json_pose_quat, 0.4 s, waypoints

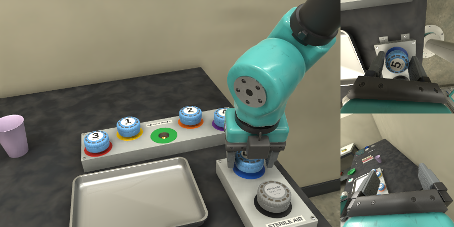R 522 -341 307, 99 -5 -15, -6 -99 -8, 94. L 547 -2 61, 1 -25 -97, -100 -4 0, 59. Camera 624 459 442, 12 -84 -53, -99 -10 -6
{"right": {"position": [0.522, -0.341, 0.307], "rotation": [0.009, -0.757, 0.050, -0.652], "gripper": 0.094}, "left": {"position": [0.547, -0.002, 0.061], "rotation": [0.088, 0.714, -0.688, 0.094], "gripper": 0.059}}

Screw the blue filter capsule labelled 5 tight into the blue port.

{"left": {"rotation": [0.085, 0.752, -0.645, 0.103], "gripper": 0.019}}
